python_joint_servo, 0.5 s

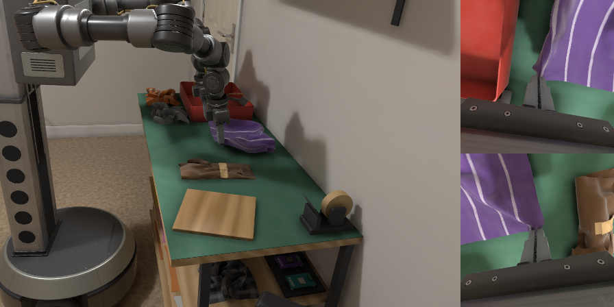R joints 99 23 -119 90 -60 1 -30, 592 -207 65, 14 2 -99, 12 -99 -1, 2. L joints 98 0 -117 83 -64 3 1, 563 34 65, 15 2 -99, 12 -99 0, 2. Torso joints 676. Base. Camera 421 -1403 608, 15 88 -44, 99 -13 8
right.servo_j([1.732, 0.410, -2.083, 1.577, -1.047, 0.025, -0.519])
right.gripper.move(0.002)
left.servo_j([1.718, -0.006, -2.049, 1.456, -1.115, 0.051, 0.024])
left.gripper.move(0.002)
torso.move(0.676)
base.move(0.000, 0.000, 0.000)

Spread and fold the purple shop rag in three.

right.servo_j([1.673, 0.417, -2.104, 1.626, -1.064, 0.048, -0.485])
right.gripper.move(0.000)
left.servo_j([1.638, 0.003, -2.036, 1.495, -1.110, 0.077, 0.053])
left.gripper.move(0.000)
